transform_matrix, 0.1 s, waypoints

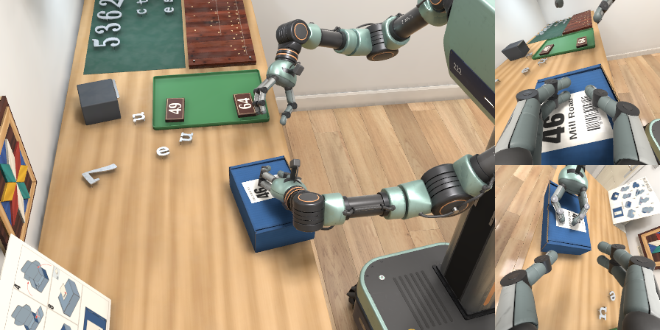R 542 -228 997, 45 70 -56, 80 -3 60, 60, tips 0 -39 146, 12 38 147, -12 38 147. L 579 -86 917, 3 -93 -38, -95 9 -29, 20, tips 0 20 146, 12 -18 146, -12 -18 146. Base. Camera 924 905 1957, -19 -69 -69, -96 27 0
right matrix: -0.400 0.800 0.448 0.542 0.716 -0.032 0.697 -0.228 0.572 0.600 -0.560 0.997; gripper: 0.060; thumb: 0.000 -0.039 0.146; index: 0.012 0.038 0.147; middle: -0.012 0.038 0.147
left matrix: -0.302 -0.953 0.032 0.579 -0.367 0.086 -0.926 -0.086 0.880 -0.292 -0.376 0.917; gripper: 0.020; thumb: 0.000 0.020 0.146; index: 0.012 -0.018 0.146; middle: -0.012 -0.018 0.146
base: 0.000 0.000 0.000

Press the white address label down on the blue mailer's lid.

right matrix: -0.399 0.800 0.447 0.543 0.717 -0.032 0.697 -0.228 0.572 0.599 -0.561 0.997; gripper: 0.061
left matrix: -0.300 -0.954 0.028 0.577 -0.370 0.089 -0.925 -0.086 0.879 -0.288 -0.379 0.908; gripper: 0.021; thumb: 0.000 0.019 0.145; index: 0.012 -0.018 0.147
base: -0.001 0.000 0.000
